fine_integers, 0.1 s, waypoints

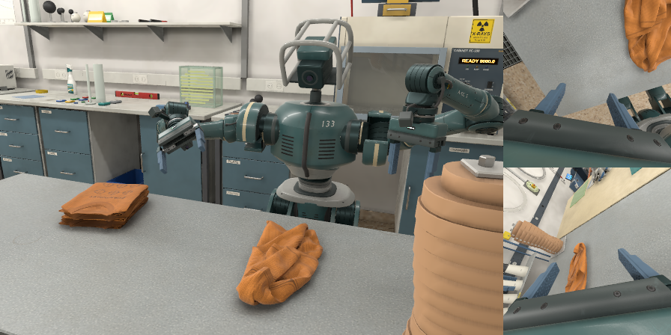R 476 -264 1030, 75 50 -43, 24 -81 -53, 110. L 436 294 1045, 1 -1 -100, -56 -83 0, 77. Base. Camera 1321 219 1302, -90 -31 -29, -33 94 2
47558,-26369,102965,-22402,390,-11558,11000,43632,29365,104458,30033,-9187,231,7715,0,0,0

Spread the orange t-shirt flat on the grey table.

51484,-14604,98003,-22252,2482,-5886,11000,43709,29356,104360,30032,-9181,222,7715,7,42,-5
